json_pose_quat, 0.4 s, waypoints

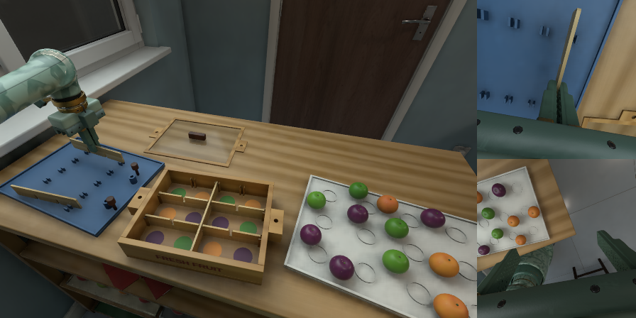R 542 -384 303, 0 0 -100, 0 -100 0, 110. L 476 619 60, 0 0 -100, 100 8 0, 3. Base. Head 26 41. Camera 197 37 456, 68 33 -66, 44 -90 0
{"right": {"position": [0.542, -0.384, 0.303], "rotation": [0.000, 1.000, 0.000, -0.001], "gripper": 0.110}, "left": {"position": [0.476, 0.619, 0.060], "rotation": [0.001, 0.678, 0.735, 0.000], "gripper": 0.003}, "base": [0.000, 0.000, 0.000], "head": [0.455, 0.718]}

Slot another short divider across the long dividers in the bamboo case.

{"left": {"position": [0.471, 0.589, 0.121], "rotation": [0.002, 0.714, 0.700, 0.002], "gripper": 0.000}}
